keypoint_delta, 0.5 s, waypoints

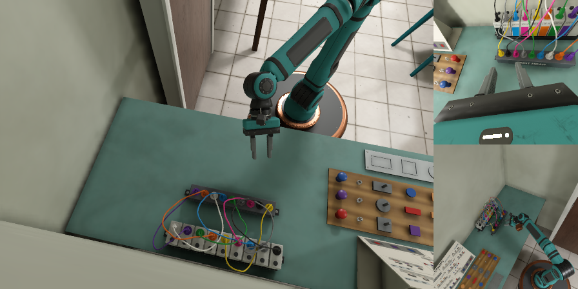R 164 802 335, 8 64 -77, -99 0 -11, 40. Camera 1002, 2 91 42, 100 -2 0

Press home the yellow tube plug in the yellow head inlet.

R494493512499497497499497497
